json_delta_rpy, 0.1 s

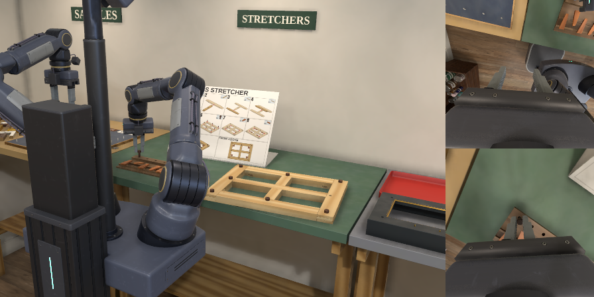R 415 249 50, 13 11 -99, 66 -75 0, 13. L 202 399 240, 0 0 -100, 12 -99 0, 59. Base. Camera -840 -816 560, 83 46 -30, 49 -87 2

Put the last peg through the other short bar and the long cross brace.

{"right": {"position": {"x": 0.5, "y": -19.8, "z": 9.8}, "grip": 0.00}}
